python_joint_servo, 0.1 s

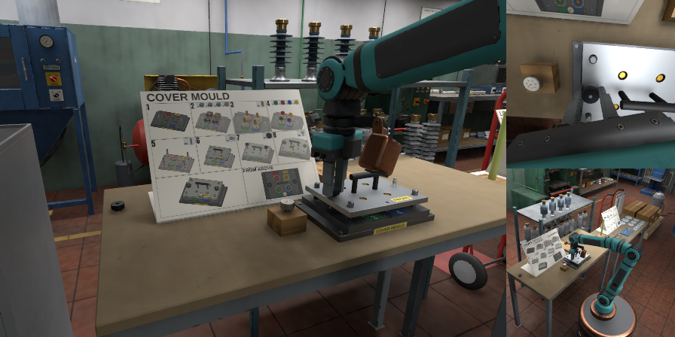R joints 13 -17 122 0 74 165, 466 -92 77, 0 0 -100, 4 -100 0, 29. Base. Camera 81 434 315, 75 -60 -30, -62 -78 1
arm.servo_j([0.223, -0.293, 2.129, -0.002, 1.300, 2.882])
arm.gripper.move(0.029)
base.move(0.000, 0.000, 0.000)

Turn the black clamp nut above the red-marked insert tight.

arm.servo_j([0.223, -0.293, 2.129, -0.001, 1.300, 2.481])
arm.gripper.move(0.044)
